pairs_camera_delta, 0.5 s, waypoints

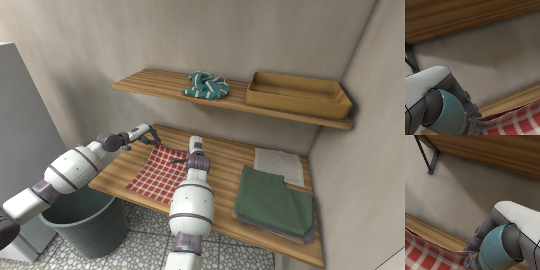R -53 78 982, -17 32 93, 20 -91 36, 0, tips 21 47 154, 31 65 156, 6 63 156. L -250 31 1037, 49 45 75, -36 88 -30, 0, tips 22 -47 155, 31 -64 155, 6 -61 154. Base. Camera 1504, 2 -82 -57

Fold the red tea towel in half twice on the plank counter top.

R: position x=+9 y=+23 z=+46 rotation rx=+0.3 ry=+0.3 rz=+0.0 thumb thumb_x=+2 thumb_y=+23 thumb_z=-8 index index_x=-2 index_y=-16 index_z=-6 middle middle_x=+1 middle_y=-8 middle_z=-4 | L: position x=+9 y=+23 z=+46 rotation rx=+0.2 ry=+0.0 rz=+0.0 thumb thumb_x=+1 thumb_y=-25 thumb_z=-9 index index_x=-2 index_y=+15 index_z=-6 middle middle_x=+0 middle_y=+5 middle_z=-3 | base forward=+0 left=+0 turn_left=+0.0
